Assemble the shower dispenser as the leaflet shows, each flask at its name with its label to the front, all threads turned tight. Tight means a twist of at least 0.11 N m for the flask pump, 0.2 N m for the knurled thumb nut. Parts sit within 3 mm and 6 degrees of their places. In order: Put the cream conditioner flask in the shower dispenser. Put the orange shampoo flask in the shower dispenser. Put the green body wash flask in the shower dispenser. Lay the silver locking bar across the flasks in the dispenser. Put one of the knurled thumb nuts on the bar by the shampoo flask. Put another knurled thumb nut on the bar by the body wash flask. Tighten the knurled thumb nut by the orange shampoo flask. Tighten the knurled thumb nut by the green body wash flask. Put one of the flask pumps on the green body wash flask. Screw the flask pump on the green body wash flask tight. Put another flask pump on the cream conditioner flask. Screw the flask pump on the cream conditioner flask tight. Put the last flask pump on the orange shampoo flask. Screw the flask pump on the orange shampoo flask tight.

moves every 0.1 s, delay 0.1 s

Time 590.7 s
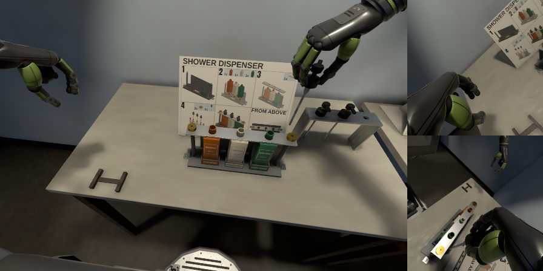C550 R559559337500600500400500491023t516527624i520565626m503566625r488559622l472561609e615536279 L417569335500600500472500404033t515477625i523429625m507429625r490460566l479461559e369552255 E507550

R476503492499477500500e480498519
R483501493499484500500t501521493m501493497
R492500495500491500500
hold
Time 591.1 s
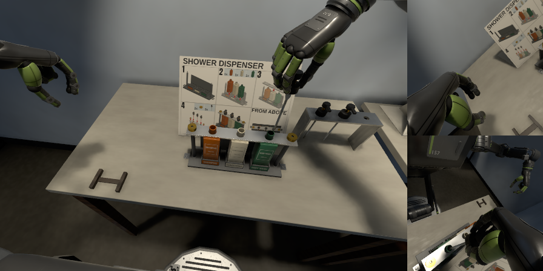C550 R549560334500600500408500461023t515527624i520565626m503566625r488559622l472561609e607536287 L417569335500600500472500404033t515477625i523429625m507429625r490460566l479461559e369552255 E507550

Rt501522493i500486496m501492497
hold
Rt501523492i500485495
hold
